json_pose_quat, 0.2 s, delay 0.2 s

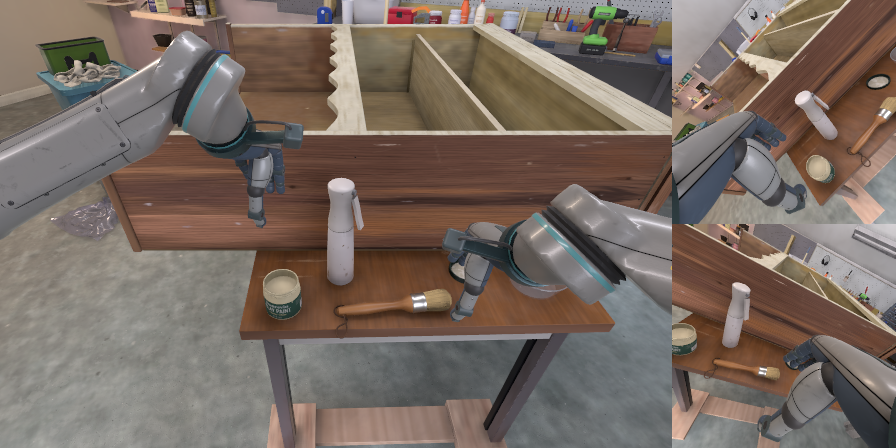R 515 32 248, 1 22 -97, 98 20 6, 84, tips 15 0 123, 21 98 121, 4 100 124, -12 101 120, -28 99 100. L 493 313 315, -1 0 -100, -96 -28 0, 69, tips 15 -8 122, 21 -91 122, 4 -92 123, -12 -93 119, -28 -93 103. Camera 129 36 616, 72 33 -61, 42 -91 0
{"right": {"position": [0.515, 0.032, 0.248], "rotation": [0.066, -0.625, -0.772, -0.091], "gripper": 0.084, "thumb": [0.015, 0.000, 0.123], "index": [0.021, 0.098, 0.121], "middle": [0.004, 0.100, 0.124], "ring": [-0.012, 0.101, 0.120], "little": [-0.028, 0.099, 0.100]}, "left": {"position": [0.493, 0.313, 0.315], "rotation": [0.001, 0.801, -0.598, -0.002], "gripper": 0.069, "thumb": [0.015, -0.008, 0.122], "index": [0.021, -0.091, 0.122], "middle": [0.004, -0.092, 0.123], "ring": [-0.012, -0.093, 0.119], "little": [-0.028, -0.093, 0.103]}}

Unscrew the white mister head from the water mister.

{"right": {"position": [0.545, 0.067, 0.222], "rotation": [0.144, -0.654, -0.716, -0.197], "gripper": 0.091, "thumb": [0.015, -0.006, 0.122], "index": [0.021, 0.101, 0.120], "middle": [0.004, 0.102, 0.123], "ring": [-0.013, 0.101, 0.119], "little": [-0.028, 0.100, 0.100]}, "left": {"position": [0.535, 0.306, 0.310], "rotation": [0.000, 0.796, -0.605, 0.002], "gripper": 0.074, "thumb": [0.015, -0.003, 0.122], "index": [0.021, -0.092, 0.122], "ring": [-0.013, -0.093, 0.119], "little": [-0.028, -0.092, 0.103]}}
